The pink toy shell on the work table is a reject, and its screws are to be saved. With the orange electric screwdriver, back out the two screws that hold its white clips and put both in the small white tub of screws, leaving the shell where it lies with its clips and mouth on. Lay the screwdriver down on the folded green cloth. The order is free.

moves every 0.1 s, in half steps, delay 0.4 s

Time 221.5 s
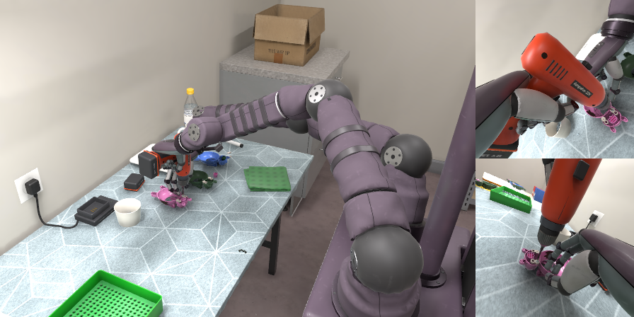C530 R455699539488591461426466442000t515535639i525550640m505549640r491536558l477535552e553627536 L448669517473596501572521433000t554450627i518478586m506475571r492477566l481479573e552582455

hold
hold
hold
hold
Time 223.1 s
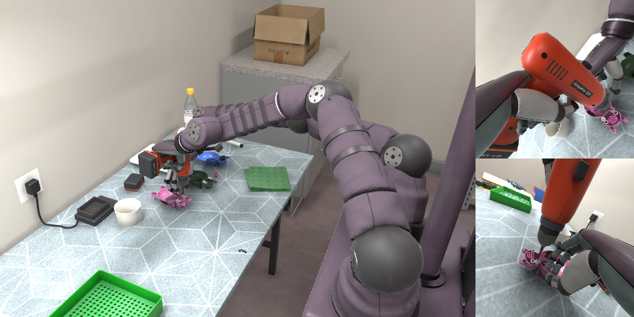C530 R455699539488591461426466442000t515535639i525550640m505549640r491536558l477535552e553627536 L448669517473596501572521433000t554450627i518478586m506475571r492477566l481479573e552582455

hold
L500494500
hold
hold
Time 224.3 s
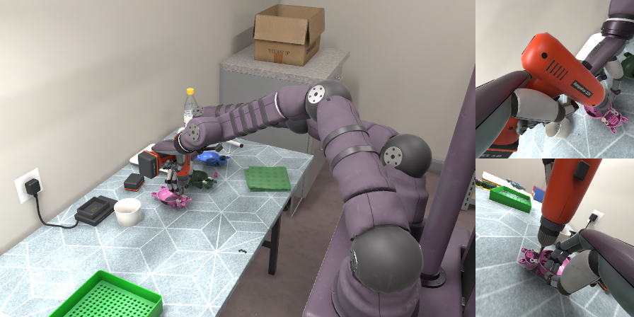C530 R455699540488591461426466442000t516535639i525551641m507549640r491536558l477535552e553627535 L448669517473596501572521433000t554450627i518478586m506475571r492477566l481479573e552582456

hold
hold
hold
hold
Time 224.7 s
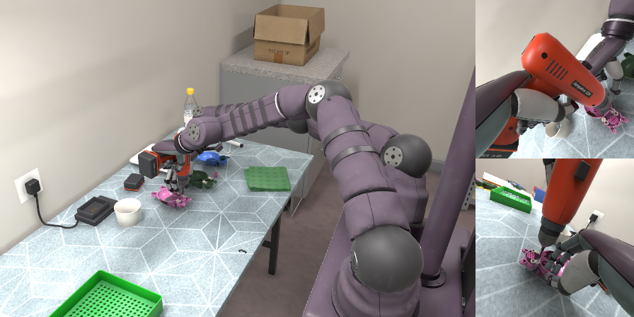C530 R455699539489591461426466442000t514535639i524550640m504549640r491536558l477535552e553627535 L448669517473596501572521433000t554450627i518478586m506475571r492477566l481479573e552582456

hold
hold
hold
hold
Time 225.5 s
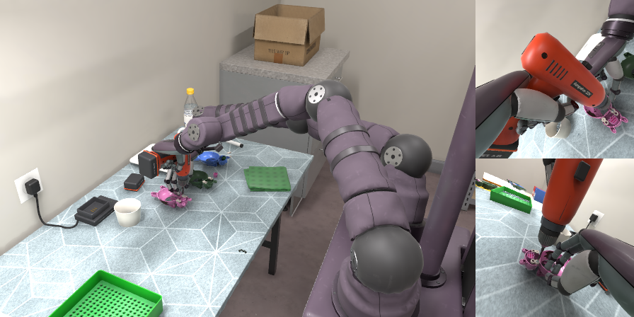C530 R455699539489591461426466442000t514535639i524550640m505549640r491536558l477535552e553627535 L448669517473596501572521433000t554450627i518478586m506475571r492477566l481479573e552582456

hold
hold
hold
hold
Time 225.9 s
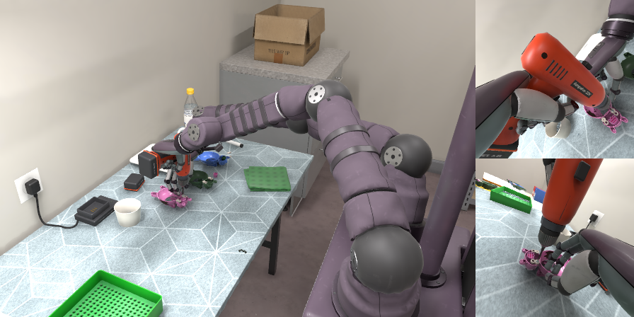C530 R455699539489591461426466442000t514535639i524550640m505549640r491536558l477535552e553627535 L448669517473596501572521433000t554450627i518478586m506475571r492477566l481479573e552582456

hold
hold
hold
hold
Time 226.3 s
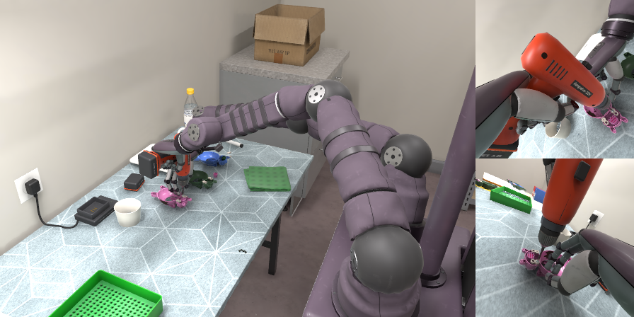C530 R455699539489591461426466442000t514535639i524550640m505549640r491536558l477535552e553627535 L448669517473596501572521433000t554450627i518478586m506475571r492477566l481479573e552582456

hold
L501492496
hold
hold
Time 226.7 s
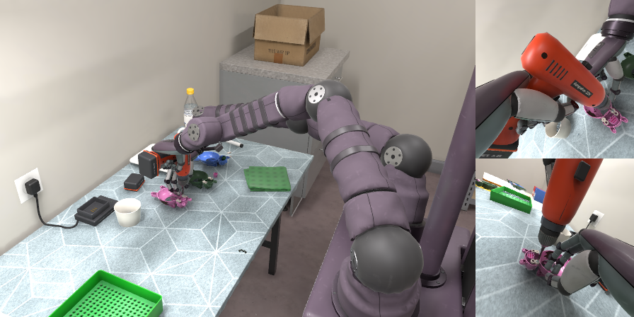C530 R455699539489591461426466442000t514535639i524550640m505549640r491536558l477535552e553627535 L448669517473596501572521433000t554450627i518478586m506475571r492477566l481479573e552582456

hold
hold
L502494498
hold
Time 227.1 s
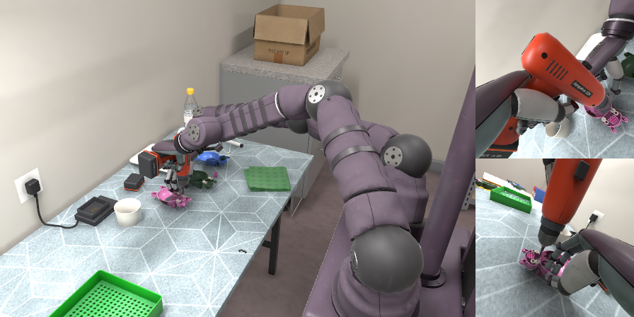C530 R455699539489591461426466442000t514535639i524550640m505549640r491536558l477535552e553627535 L448668517473596501572521433000t554450627i518478586m506475571r492477566l481479573e552582456

hold
hold
hold
hold
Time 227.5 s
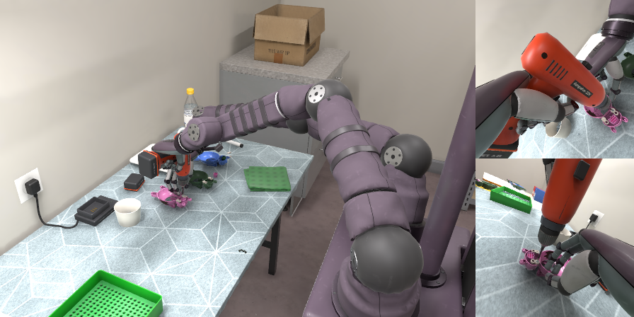C530 R455699539489591461426466442000t514535639i524550640m505549640r491536558l477535552e553627535 L448668517473596501572521433000t554450627i518478586m506475571r492477566l481479573e552582455

hold
hold
Rt503523492m501486493
hold
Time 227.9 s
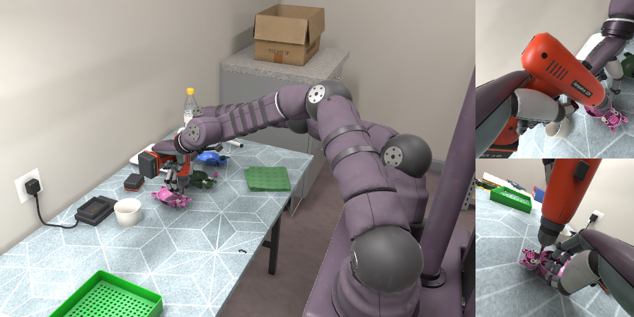C530 R455699539489591461426466442000t514535639i524550640m505549640r491536558l477535552e553627535 L448669517473596501572521433000t554450627i518478586m506475571r492477566l481479573e552582455

hold
Rt502522492m498484491 L502494498
hold
L502498498
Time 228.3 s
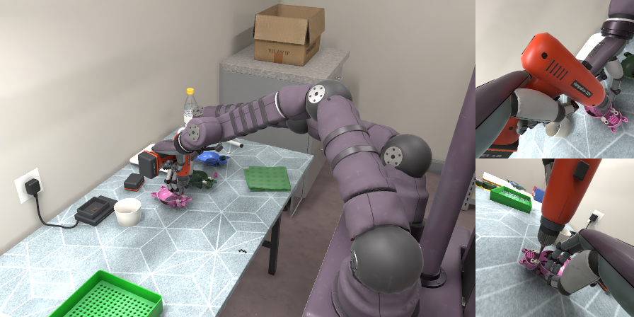C530 R455699540489591461426466442000t515535639i524551640m506549640r491536558l477535552e553627535 L448669517473596501572521433000t554450627i518478586m506475571r492477566l481479573e552582455

L502500498
L501502496
L501502496
L501498496
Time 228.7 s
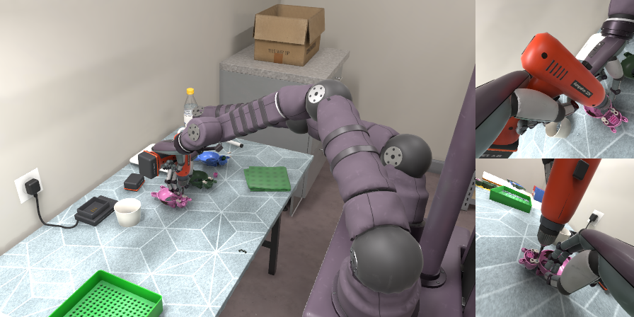C530 R455699540489591461426466442000t516535639i524550640m507549640r491536558l477535552e553627535 L448669517473596501572521433000t554450627i518478586m506475571r492477566l481479573e552582456

L501494496
L502492498
hold
L502492498
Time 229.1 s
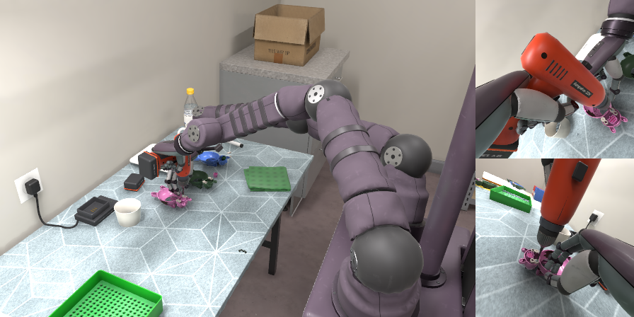C530 R455699540488592461426466442000t516535639i524550640m507549640r491536558l477535552e553627535 L448669517473596501571521433000t554450626i518478586m506475571r492477566l481479573e552582455

L502492498
L502492498
L500490498
L502488500
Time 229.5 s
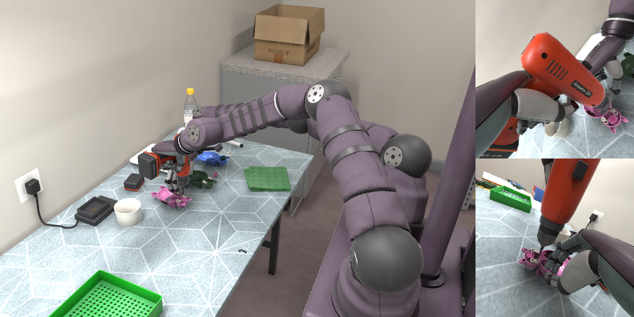C530 R455699540488591461426466442000t516535639i524550640m507549640r491536558l477535552e553627535 L448669517473596501572521433000t554450627i518478586m506475571r492477566l481479573e551582455

L502484500
L502482500
L502480500
L502476498
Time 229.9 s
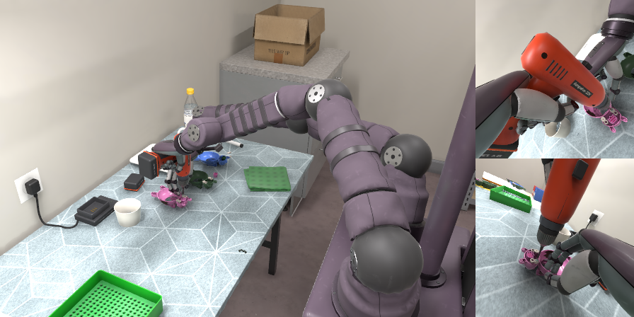C530 R455699540489591461426466442000t516535639i524550640m507549640r491536558l477535552e553627535 L448669517473596501572521433000t554450627i518478586m506475571r492477566l481479573e552582455

L502474498
L502478498
hold
hold
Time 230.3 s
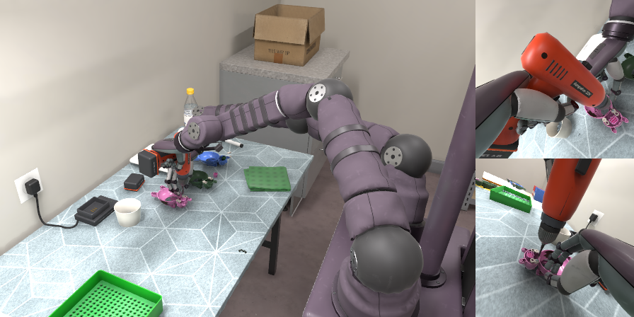C530 R455699540489591461426466442000t516535639i524550640m507549640r491536558l477535552e553627535 L448667517473596501572521433000t554450627i518478586m506475571r492477566l481479573e552582455

hold
hold
hold
hold
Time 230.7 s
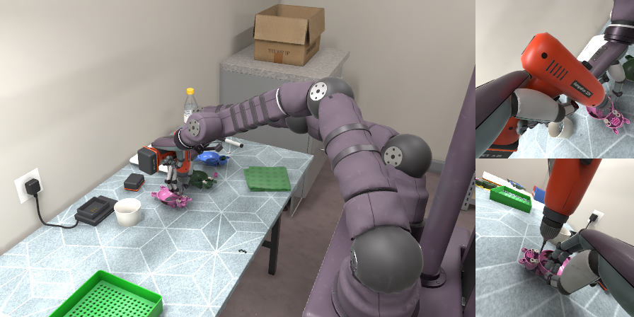C530 R455699540489591461426466442000t516535639i524550640m507549640r491536558l477535552e553627535 L448665517473596501572521433000t554450627i518478586m506475571r492477566l481479573e552580455

hold
hold
hold
hold
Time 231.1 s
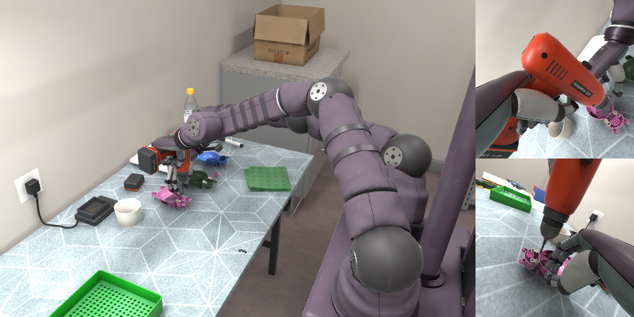C530 R455699540489591461426466442000t516535639i524550640m507549640r491536558l477535552e553627535 L448665517473596501572521433000t554450627i518478586m506475571r492477566l481479573e553580455

hold
hold
hold
hold
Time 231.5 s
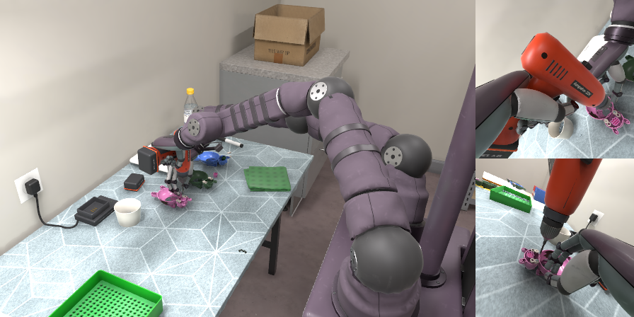C530 R455699540489591461426466442000t516535639i524550640m507549640r491536558l477535552e553627535 L448665517473596501572521433000t554450627i518478586m506475571r492477566l481479573e553580455

hold
hold
hold
hold
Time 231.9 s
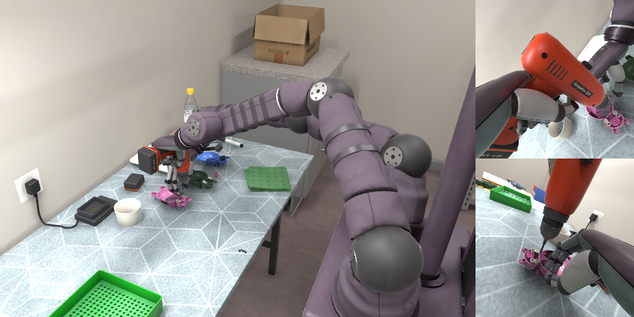C530 R455699540489591461426466442000t516535639i524550640m507549640r491536558l477535552e553627535 L448665517473596501572521433000t554450627i518478586m506475571r492477566l481479573e553580455

hold
hold
hold
hold
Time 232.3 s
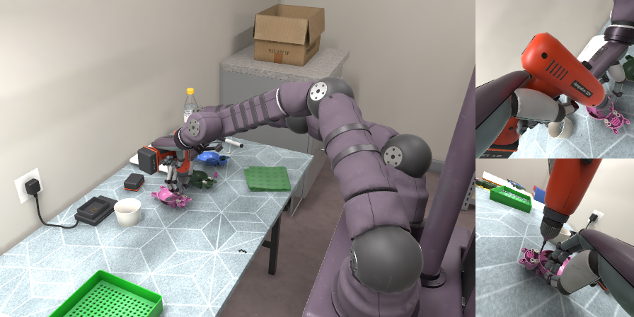C530 R455699540489591461426466442000t516535639i524550640m507549640r491536558l477535552e553627535 L448665517473596501572521433000t554450627i518478586m506475571r492477566l481479573e553580455

hold
hold
hold
hold
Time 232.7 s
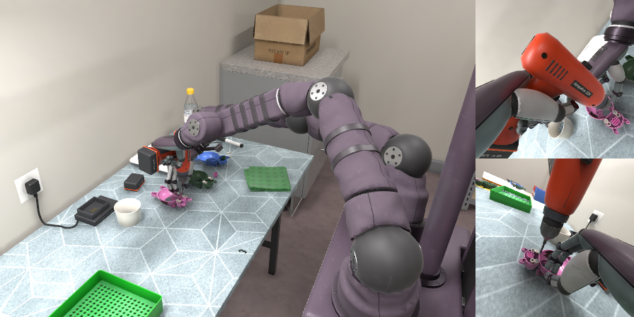C530 R455699540489591461426466442000t516535639i524550640m507549640r491536558l477535552e553627535 L448665517473596501572521433000t554450627i518478586m506475571r492477566l481479573e553580455

hold
hold
hold
hold
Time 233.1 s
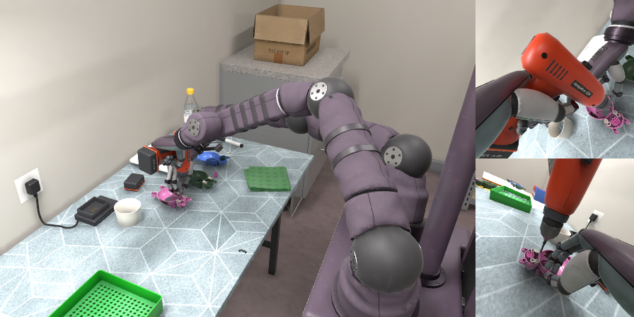C530 R455699540489591461426466442000t516535639i524550640m507549640r491536558l477535552e553627535 L448665517473596501572521433000t554450627i518478586m506475571r492477566l481479573e553580455

hold
hold
hold
hold
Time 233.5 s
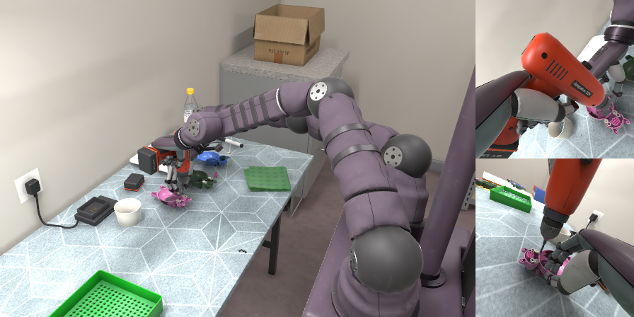C530 R455699540489591461426466442000t516535639i524550640m507549640r491536558l477535552e553627535 L448665517473596501572521433000t554450627i518478586m506475571r492477566l481479573e553580455

hold
hold
hold
hold
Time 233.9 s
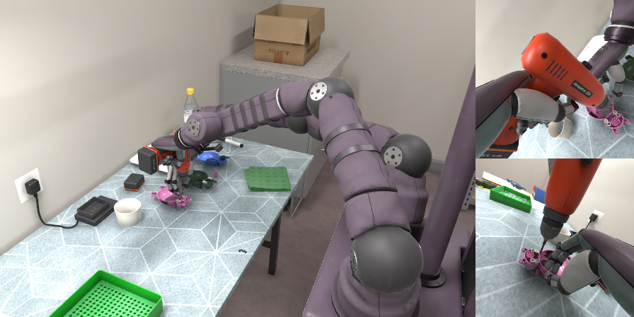C530 R455699540489591461426466442000t516535639i524550640m507549640r491536558l477535552e553627535 L448665517473596501572521433000t554450627i518478586m506475571r492477566l481479573e553580455

hold
hold
hold
hold
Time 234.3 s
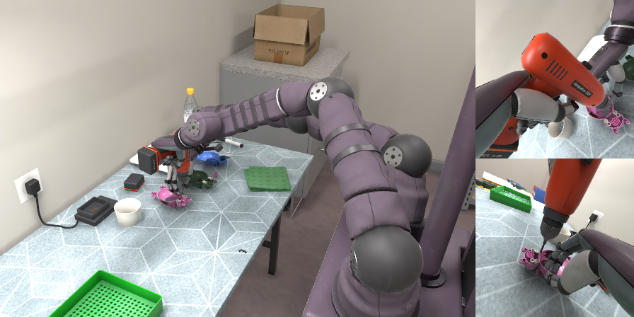C530 R455699540489591461426466442000t516535639i524550640m507549640r491536558l477535552e553627535 L448665517473596501572521433000t554450627i518478586m506475571r492477566l481479573e553580455

hold
hold
hold
hold
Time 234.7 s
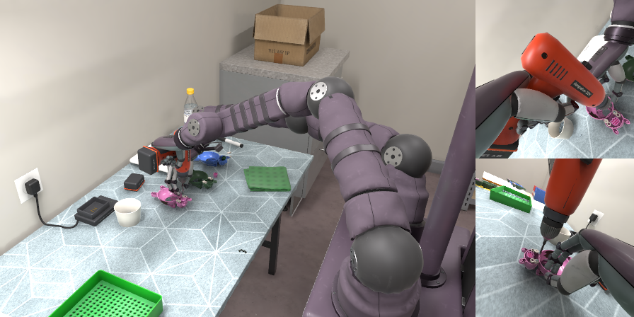C530 R455699540489591461426466442000t516535639i524550640m507549640r491536558l477535552e553627535 L448665517473596501572521433000t554450627i518478586m506475571r492477566l481479573e553580455

L502498498
L502504498
L502510498
L502512498
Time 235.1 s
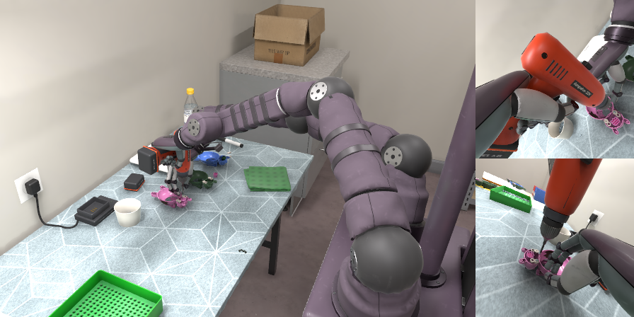C530 R455699540489591461426466442000t516535639i524550640m507549640r491536558l477535552e553627535 L448665517473596501572521433000t554450627i518478586m506475571r492477566l481479573e553580455

L502508498
hold
hold
hold
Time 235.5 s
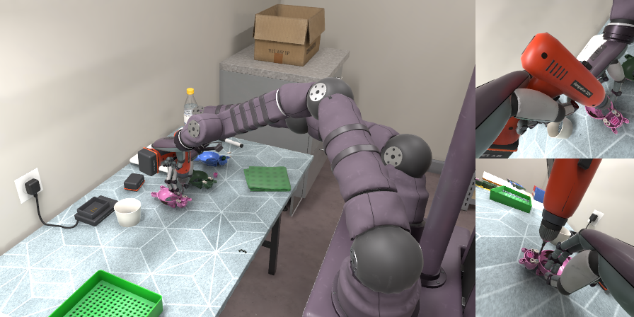C530 R455699540489591461426466442000t516535639i524550640m507549640r491536558l477535552e553627535 L448667517473596501572521433000t554450627i518478586m506475571r492477566l481479573e552581455

hold
hold
hold
hold
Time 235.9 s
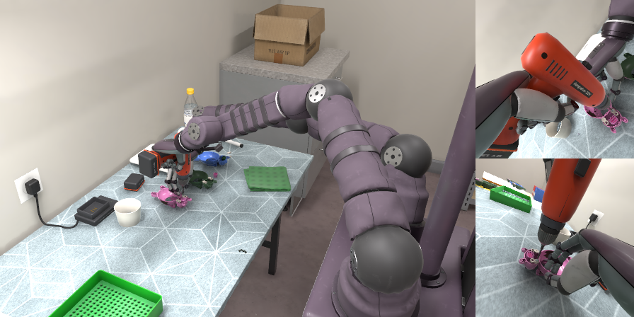C530 R455699540489591461426466442000t516535639i524550640m507549640r491536558l477535552e553627535 L449668517473596501572521433000t554450627i518478586m506475571r492477566l481479573e552582455

hold
hold
hold
hold
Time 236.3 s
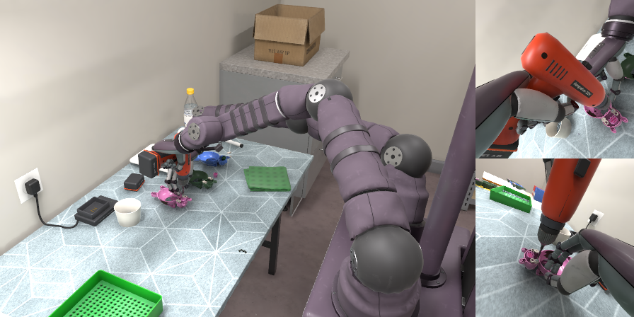C530 R455699540489591461426466442000t516535639i524550640m507549640r491536558l477535552e553627535 L448668517473596501572521433000t554450627i518478586m506475571r492477566l481479573e552582455

hold
hold
hold
hold
